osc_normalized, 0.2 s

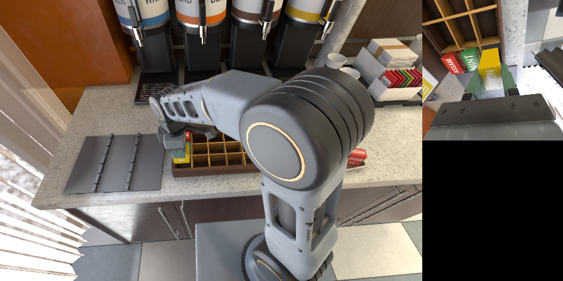R 376 235 130, 0 0 -100, -100 1 0, 32. Base. Head -4 53. Camera 14 161 646, 60 -4 -80, -7 -100 0

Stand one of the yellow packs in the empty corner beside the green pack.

[-0.002, 0.000, -0.156, 0.000, 0.000, 0.000, 0.36, 0.000, 0.000, 0.000, 0.000, 0.000]
